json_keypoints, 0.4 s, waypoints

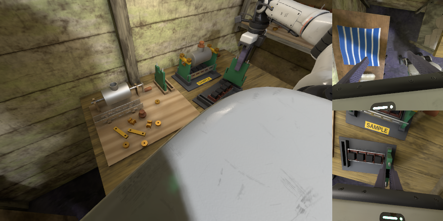R 285 -745 139, 0 0 -100, -9 -100 0, 11. L 466 397 295, 0 0 -100, 0 -100 0, 128. Base. Head -46 50. Camera 124 -56 528, 45 -46 -77, -72 -70 0
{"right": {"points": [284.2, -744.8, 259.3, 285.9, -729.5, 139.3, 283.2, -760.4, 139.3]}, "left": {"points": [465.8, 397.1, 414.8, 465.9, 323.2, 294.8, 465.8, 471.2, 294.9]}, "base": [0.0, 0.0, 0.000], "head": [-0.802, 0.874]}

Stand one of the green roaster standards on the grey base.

{"right": {"points": [284.1, -744.1, 251.3, 285.4, -734.3, 131.3, 283.6, -754.2, 131.3]}, "left": {"points": [465.7, 397.5, 414.7, 465.8, 323.6, 294.7, 465.7, 471.6, 294.8]}, "base": [-0.3, 0.0, 0.000]}
